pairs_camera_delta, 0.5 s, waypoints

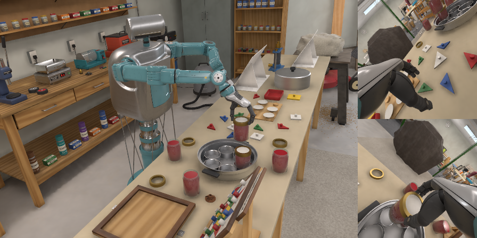R 286 3 1301, 8 89 44, 86 16 -49, 65, tips 14 5 124, 24 86 126, 7 85 126. L 307 -138 1788, 8 90 44, -67 -27 69, 79, tips 15 0 124, 24 -93 126, 7 -94 125. Base. Camera 818, -8 -89 -44

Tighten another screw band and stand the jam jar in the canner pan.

R: position x=+8 y=+47 z=+24 rotation rx=+0.1 ry=+0.2 rz=-0.4 grip=-15 thumb thumb_x=+4 thumb_y=+37 thumb_z=-6 index index_x=-2 index_y=-20 index_z=-2 middle middle_x=+0 middle_y=-17 middle_z=-4 | L: position x=+0 y=+0 z=+0 grip=+1 thumb thumb_x=+0 thumb_y=+0 thumb_z=+0 index index_x=+0 index_y=+0 index_z=+0 middle middle_x=+0 middle_y=-1 middle_z=-1 | base forward=+0 left=+0 turn_left=+0.0
